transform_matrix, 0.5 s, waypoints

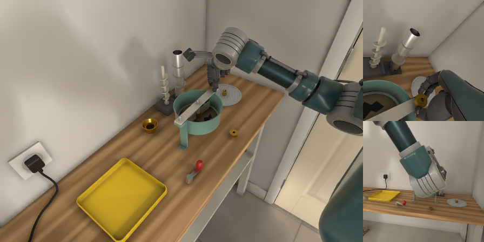R 532 -289 155, 1 -1 -100, 75 -66 2, 22, tips 15 28 124, 24 66 125, 6 65 124, -10 40 63, -21 40 56. Base. Camera 122 220 640, 53 -46 -71, -69 -73 -4
matrix: 0.658 0.753 0.014 0.532 0.753 -0.658 -0.008 -0.289 0.003 0.016 -1.000 0.155; gripper: 0.022; thumb: 0.015 0.028 0.124; index: 0.024 0.066 0.125; middle: 0.006 0.065 0.124; ring: -0.010 0.040 0.063; little: -0.021 0.040 0.056
base: 0.000 0.000 0.000

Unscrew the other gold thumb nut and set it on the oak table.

matrix: -0.204 0.979 0.010 0.534 0.979 0.204 -0.008 -0.289 -0.010 0.008 -1.000 0.154; gripper: 0.007; thumb: 0.016 0.043 0.120; index: 0.023 0.058 0.123; middle: 0.006 0.059 0.123; ring: -0.010 0.041 0.057; little: -0.021 0.040 0.053
base: 0.000 0.000 -0.001
